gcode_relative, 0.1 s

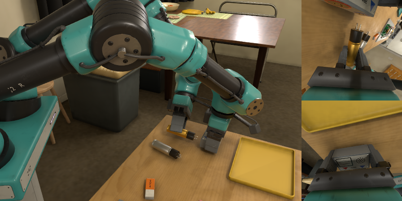R 715 -114 23, -8 4 -100, -52 -85 1, 80. L 602 -67 37, -30 -64 -71, -31 -64 71, 25. Camera 456 -765 529, 7 88 -48, 100 -8 0

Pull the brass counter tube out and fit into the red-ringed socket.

T1 G91 G1 X0.0 Y0.0 Z0.0 A0.0 B0.0 C0.0 S68.0
T2 G91 G1 X-0.1 Y-0.4 Z0.4 A2.5 B-0.9 C-0.5 S14.0
